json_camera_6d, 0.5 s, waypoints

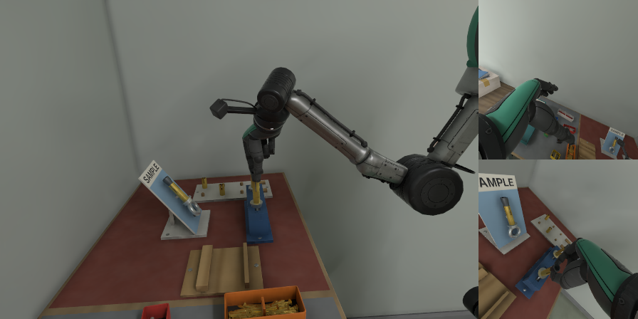R 37 32 664, 6 94 33, -25 -31 92, 5, tips 15 32 124, 16 60 125, 7 44 64, -9 41 57, -21 41 52. L 116 -217 79, -49 41 77, 79 -18 59, 96, tips 15 12 123, 21 -106 124, 4 -106 125, -13 -107 122, -28 -104 102. Base. Camera 398, -7 -94 -33
{"right": {"position": [0.037, 0.032, 0.664], "rotation": [-0.968, 0.137, -0.212, -0.245, -0.311, 0.918], "gripper": 0.005, "thumb": [0.015, 0.032, 0.124], "index": [0.016, 0.060, 0.125], "middle": [0.007, 0.044, 0.064], "ring": [-0.009, 0.041, 0.057], "little": [-0.021, 0.041, 0.052]}, "left": {"position": [0.116, -0.217, 0.079], "rotation": [-0.377, -0.896, 0.232, 0.785, -0.177, 0.593], "gripper": 0.096, "thumb": [0.015, 0.012, 0.123], "index": [0.021, -0.106, 0.124], "middle": [0.004, -0.106, 0.125], "ring": [-0.013, -0.107, 0.122], "little": [-0.028, -0.104, 0.102]}, "base": [0.000, 0.000, 0.000]}

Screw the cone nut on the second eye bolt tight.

{"right": {"position": [0.037, 0.032, 0.664], "rotation": [-0.968, 0.137, -0.212, -0.245, -0.311, 0.918], "gripper": 0.011, "thumb": [0.010, 0.029, 0.124], "index": [0.021, 0.064, 0.125], "middle": [0.007, 0.045, 0.066], "ring": [-0.010, 0.041, 0.059], "little": [-0.021, 0.041, 0.053]}, "left": {"position": [0.116, -0.217, 0.079], "rotation": [-0.377, -0.897, 0.232, 0.785, -0.177, 0.593], "gripper": 0.096, "thumb": [0.015, 0.012, 0.123], "index": [0.021, -0.106, 0.124], "middle": [0.004, -0.106, 0.125], "ring": [-0.013, -0.107, 0.122], "little": [-0.028, -0.104, 0.102]}, "base": [0.000, 0.000, 0.000]}
